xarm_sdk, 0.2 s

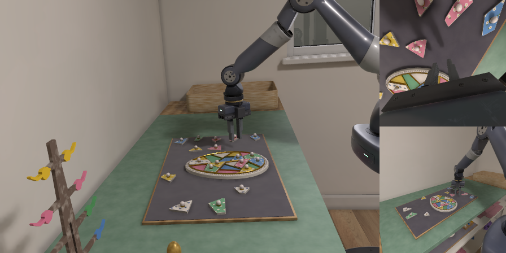R 548 -148 63, 0 1 -100, -84 -54 -1, 24. Base. Camera 582 1128 484, 10 -95 -28, -99 -8 -8
arm.set_servo_cartesian([547.7, -148.1, 63.0, -179.7, 0.3, -57.3])
arm.set_gripper_position(183)
base.move(0.0, 0.0, 0.0)

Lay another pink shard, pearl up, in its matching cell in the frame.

arm.set_servo_cartesian([547.9, -212.0, 62.3, -180.2, 0.1, -47.8])
